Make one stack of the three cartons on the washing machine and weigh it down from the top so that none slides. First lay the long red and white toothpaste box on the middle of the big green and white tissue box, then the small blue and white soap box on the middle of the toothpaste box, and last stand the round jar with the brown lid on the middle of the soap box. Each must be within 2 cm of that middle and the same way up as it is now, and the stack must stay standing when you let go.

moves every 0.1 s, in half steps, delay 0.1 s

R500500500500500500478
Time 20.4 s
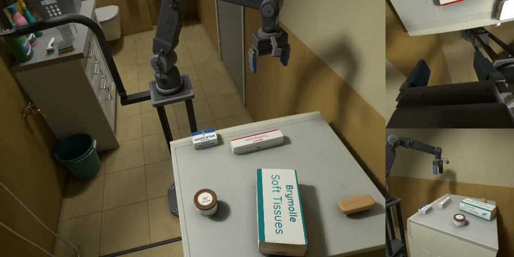C543 R548630454500600500402500482094

R496508494499492497500
R491518485496482494500
R482538471490464487500
R472556458485446479500
R465568449482434475500
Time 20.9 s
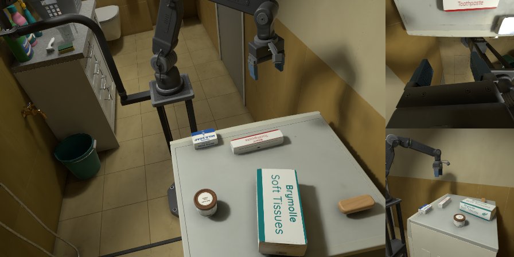C543 R545635449507600496407505464076

R463572443483428473500
R464572446483428473500
R466568451482432475500
R471564455481436477500
R472562458483440478500
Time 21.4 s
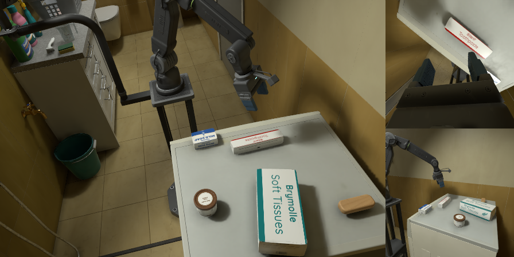C543 R536654436534594494448513416072

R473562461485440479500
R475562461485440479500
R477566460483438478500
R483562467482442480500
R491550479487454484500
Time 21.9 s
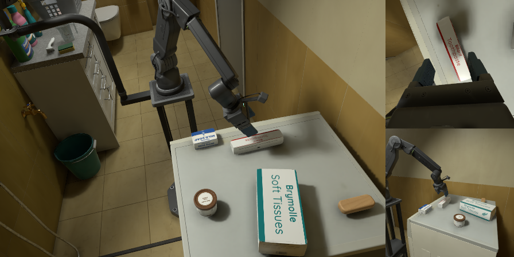C543 R529670426552585505500506400072

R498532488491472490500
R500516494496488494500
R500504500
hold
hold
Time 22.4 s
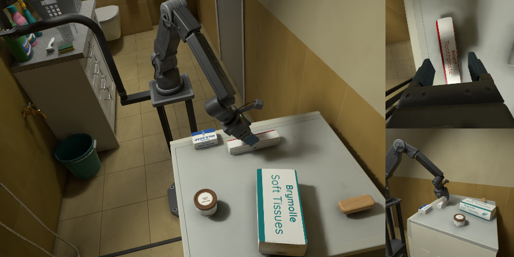C543 R529676423557582510518500402072

hold
hold
R489500500
R477500499
R460498498
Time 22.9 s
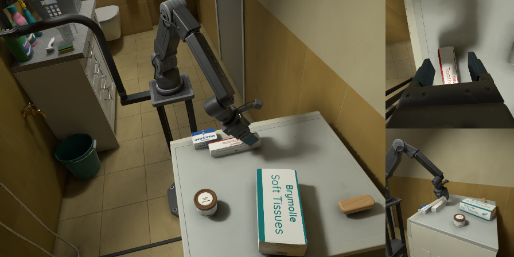C543 R527676423557582510518500402072

R451498497
R456500497
R468502500
R483502499
R494500500
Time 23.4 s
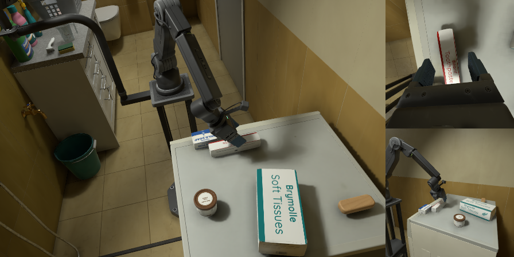C543 R517676423557582510518500402072

hold
hold
hold
R502502501498498516500
R504504502495498533500
R505506504492500551500
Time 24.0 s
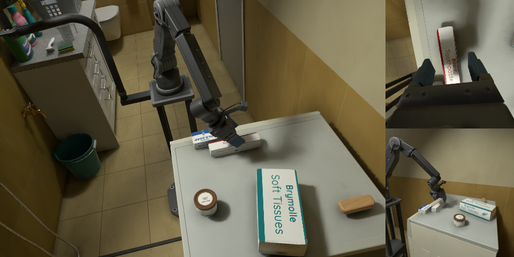C543 R517676423554584510518500402072

R503506503488502566500
R504504502484500576500
R504502500483500577500
R504502502484500576500
R504500502485502572500
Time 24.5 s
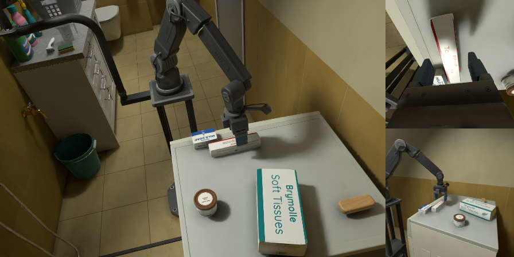C543 R518677424499600500519501402072

R502500501488502560500
R499502502491500548500
R497504501493500538500
R494508500493500532500
R482528497497500518500
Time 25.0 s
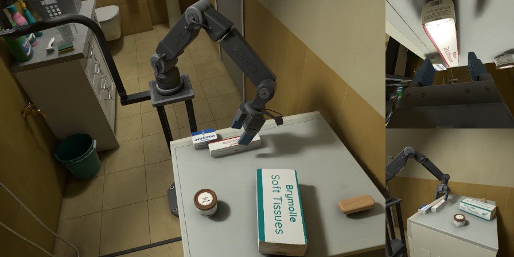C543 R518678424451587491518500402072

R467546495500500506479
R464550494
R471542497500500500463
R484524498
hold
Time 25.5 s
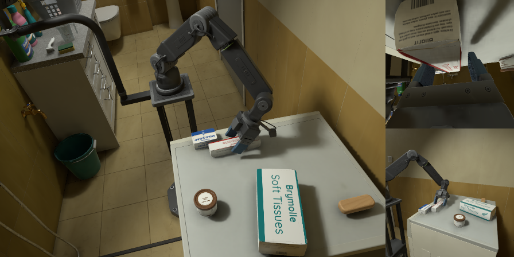C543 R512687423443582490518500402070

hold
hold
R500500500
hold
hold
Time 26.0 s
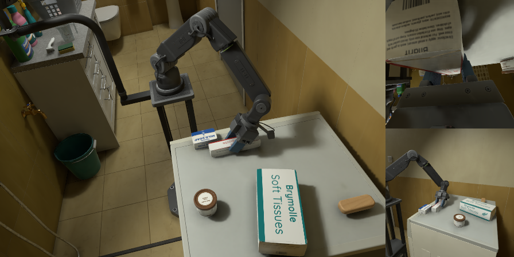C543 R511688423444582490518500402041

R500498500
R501484498500494500500
R502464494500486500500
R509442478500470500500
R516428457500454500500
R524428432500446500500
R531438415500442500500
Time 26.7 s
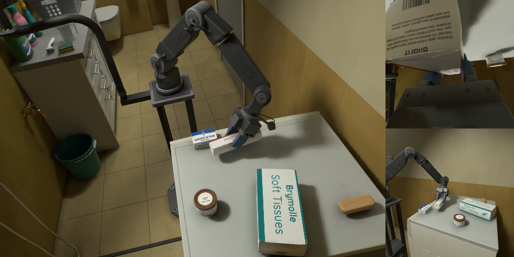C543 R513678418447582479537500407041

R535452404498440499500
R538464399498440499500
R538474397500440500500
R539480395500440500500
R541486396498440499500
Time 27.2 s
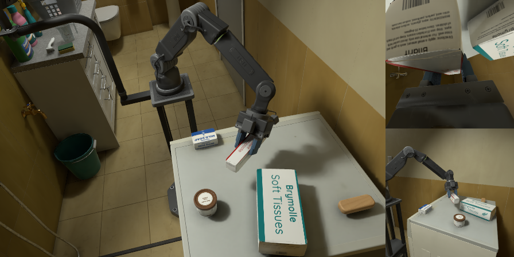C543 R521666394465582455579501439041

R543490397498440499500
R543494397498440499500
R542498398498440499500
R538502408498446499500
R534506417501452498500
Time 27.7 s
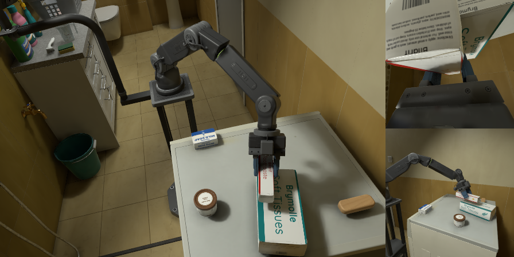C543 R531663370490582444599501483041

R528510432501460498500
R521512450500468500500
R514510471498480499500
R506506490
hold
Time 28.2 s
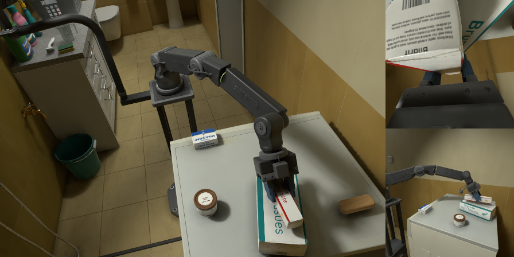C543 R538666352511582444598501521041

R500500500
hold
hold
R500510500
R501518498
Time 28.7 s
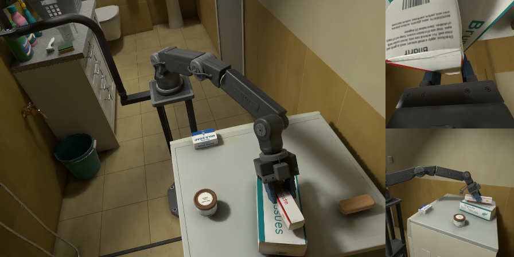C543 R539666351512582444598500521041

R501520498
R500514500
R500510500
R500508500500500500521
hold
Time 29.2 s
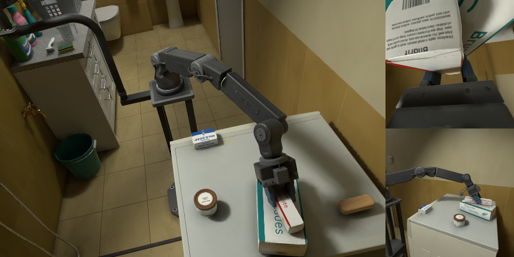C543 R539670351512582444598500521041

hold
hold
hold
hold
hold
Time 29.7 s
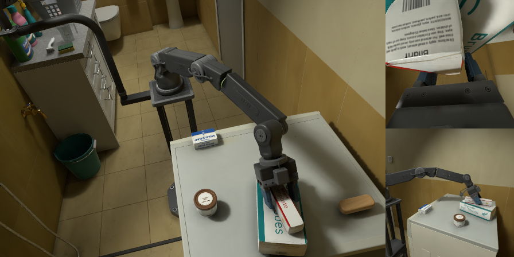C543 R539671351512582444598500521062

hold
R498486510500500500530
R496472520
R491454533503504497500
R483452547511510494500
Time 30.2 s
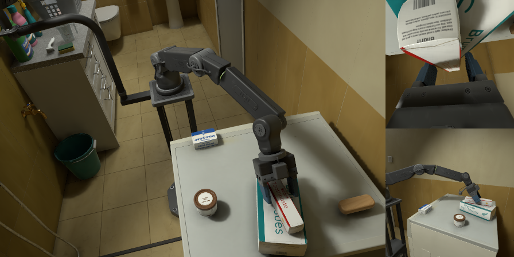C543 R538668353512582444598500521062

R464462565521524485500
R447482580532536481500
R435496588538542477500
R432504591540542476500
R428512591541544474500
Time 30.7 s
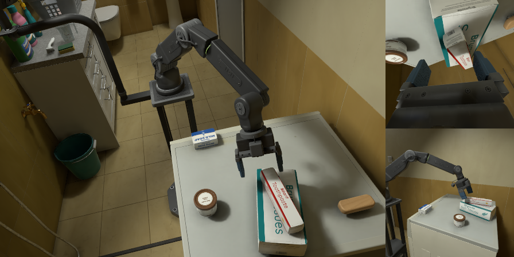C543 R526660373513591461598482492092

R428514591541544474500
R430516590541544474500
R430518590541544474500
R431520588541544474500
R431520588541544474500
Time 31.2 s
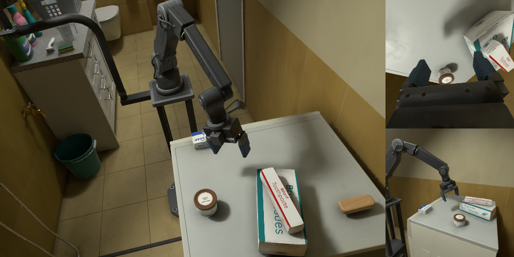C543 R508664397526596487580471448092

R432522586540544476500
R432522585540544476500
R434524585541544474500
R436526586541544474500
R440528581540542476500
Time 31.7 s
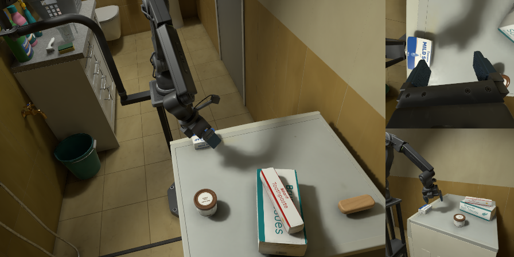C543 R491670419547588506546481413092

R448528574536538476500
R466528555527530481500
R483524536520520489500
R495514517
R498506506503502497500
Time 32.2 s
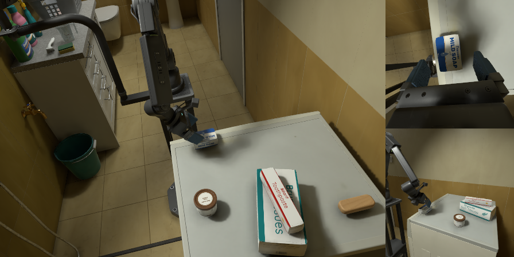C543 R482676434563577512519500402092

hold
R500500500500500500500
hold
hold
R508512501
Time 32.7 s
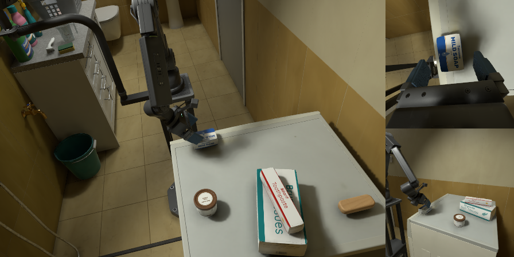C543 R482677434563577512519500402092

R520524504
R532540507
R538546507500500500479
R534542506
R524530504500500500463
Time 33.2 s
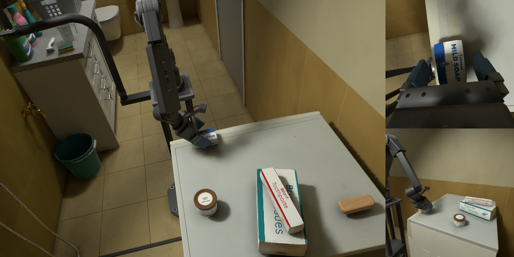C543 R488685436563577512519500402091

R512516503
hold
R500500500
hold
hold
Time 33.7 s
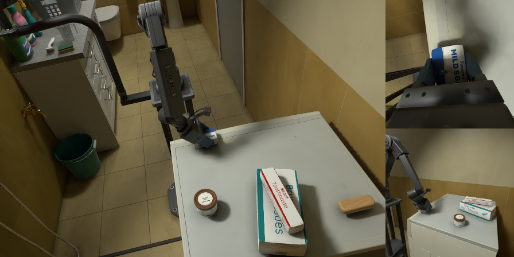C543 R491688436563577512519500402061

R501496498
R502484496500504500500
R507468488500510500500
R520454467500522500500
R535444443500534500500
R543442427500542500500
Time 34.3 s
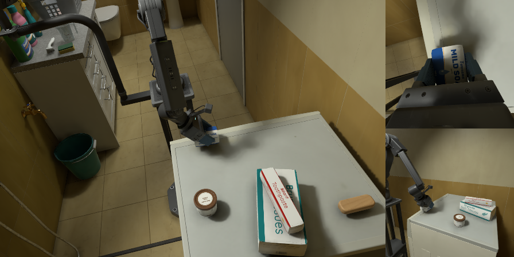C543 R494681431564577505508500400061

R548444416500544500500
R549448412500546500500
R552452411500546500500
R552454411498546499500
R553456409498546499500
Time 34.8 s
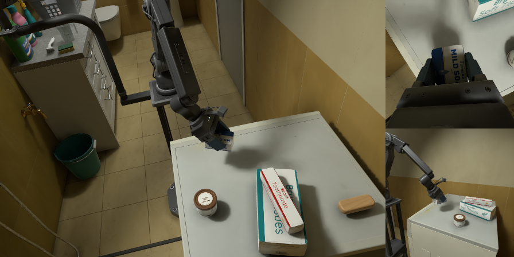C543 R506667409561577480469500405061

R551460409498546499500
R551462409500546500500
R549464408500548500500
R552466407500548500500
R551470409498546499500
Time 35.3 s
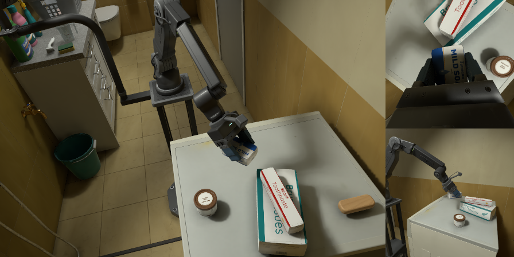C543 R520657385547577457433500426061

R550472410498544499500
R551478409498544499500
R552484407500546500500
R546496415499542502500
R538506425499536502500
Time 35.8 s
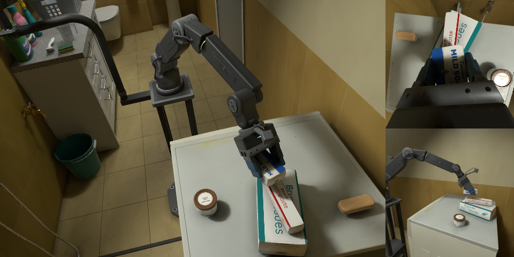C543 R533651362527577442409501458061

R528516442498530499500
R515526463498524499500
R508526482499516502500
R503516493499508502500
hold
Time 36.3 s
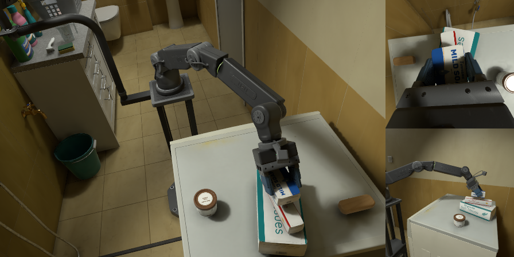C543 R539656351514577437402500478061

hold
R501510498
R502518496
R499520497
R498514499
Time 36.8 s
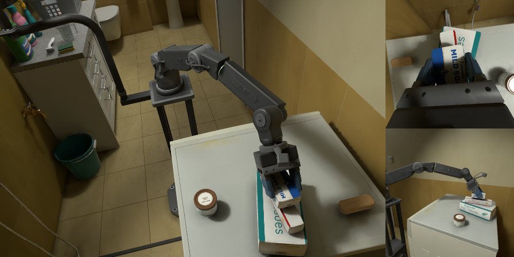C543 R539658351513576437402500479061

R500512500
R500508500500500500521
R500504500
R500502500
hold
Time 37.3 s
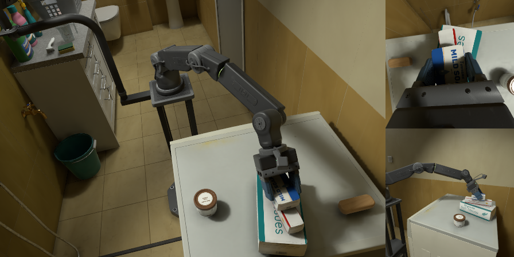C543 R539661351513576437402500479061

hold
hold
hold
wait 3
R498488510500500500512
R495474522
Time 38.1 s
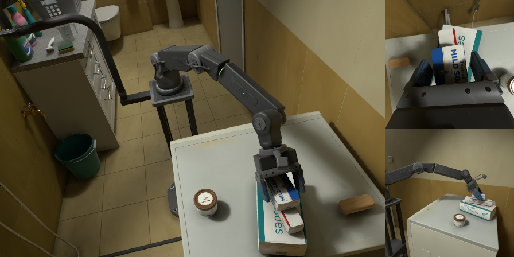C543 R539661351513576437402500479082

R494454536
R488446545
R478452543500496500500
R463474537502490501500
R440496529502484501500
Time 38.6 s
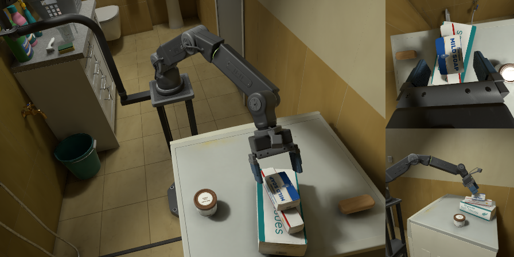C543 R536650359514576437402500478094

R418514526500478500500
R406526524500476500500
R403532520500476500500
R402536516502474501500
R403540514502474501500
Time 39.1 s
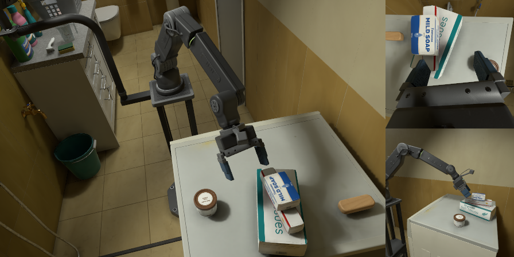C543 R516654366526576441408500460094

R404544512500474500500
R407546511500474500500
R413548507500474500500
R424548505500476500500
R446542499500482500500
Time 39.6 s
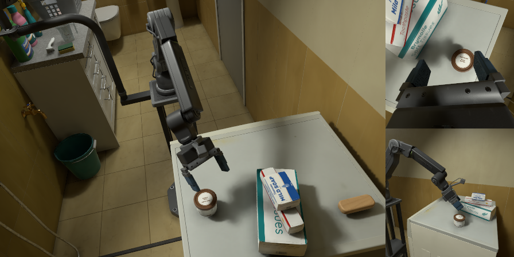C543 R491665369538576448420500441094

R469532496501488503500
R489518495
R496506498500496500500
R500500500
R500500500500500500500
